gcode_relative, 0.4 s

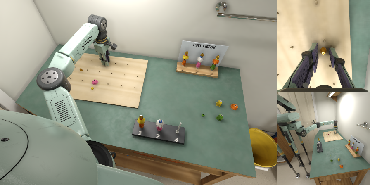R 841 214 31, 0 0 -100, 99 -17 0, 26. Base. Camera 178 -151 738, 56 15 -82, 22 -97 -2

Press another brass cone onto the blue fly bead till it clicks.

G91 G1 X-0.4 Y-0.2 Z-0.5 A0.0 B0.0 C0.0 S0.2
